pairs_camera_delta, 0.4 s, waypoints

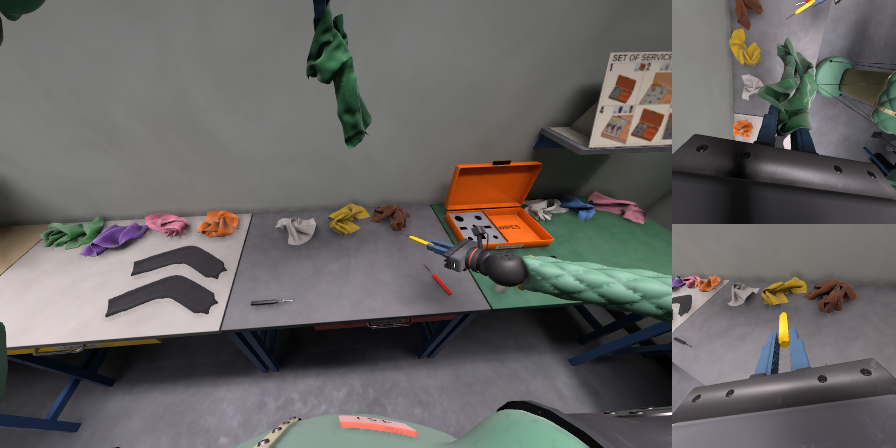R 321 71 741, -54 -21 82, 81 -40 43, 15. L -24 -362 421, 9 71 70, 0 70 -72, 18. Base. Head -5 44. Camera 1582, 0 -71 -70

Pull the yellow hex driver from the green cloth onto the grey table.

R: position x=+0 y=+5 z=+4 rotation rx=-1.4 ry=+0.9 rz=-0.6 grip=-7 | L: position x=+0 y=+0 z=+0 rotation rx=-0.2 ry=+0.6 rz=-0.4 grip=-8 | base forward=+0 left=+0 turn_left=+0.0
